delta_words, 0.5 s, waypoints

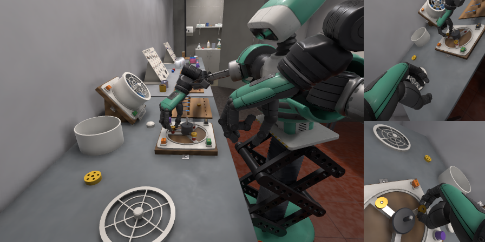R -40 330 639, 1 100 -1, -81 0 -58, 14, tips 15 33 124, 24 63 125, 6 62 125, -9 40 62, -21 39 56. L 125 188 315, 0 100 1, 87 0 -49, 24, tips 15 -27 124, 24 -67 125, 6 -66 125, -10 -41 66, -21 -39 60. Camera 1237, -1 43 90, 100 1 0

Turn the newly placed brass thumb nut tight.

R left 1 up 1 near 1 ccw 22 open 3t500499500i500501500m501503500r500500501l500500501 L left 1 near 1 open 1t499501500m500500500l500500500
